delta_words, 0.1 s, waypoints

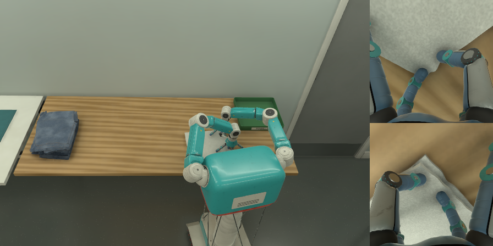R 345 1628 1512, 1 100 -1, 21 -1 -98, 24, tips 0 -19 121, 90 0 114, 0 19 121, -92 0 112. L 380 1628 1358, 0 100 3, -18 -3 98, 22, tips 0 19 121, 92 0 112, 0 -16 120, -93 0 112. Base. Camera 1643, 3 71 70, 100 -4 0

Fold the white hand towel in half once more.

R right 1 down 3 near 1 tipaway 0 open 21t500489503i503500498m500511503r496500496 L left 1 down 4 tipaway 0 open 26t500512503i503500497m500485504r497500497 B500500500
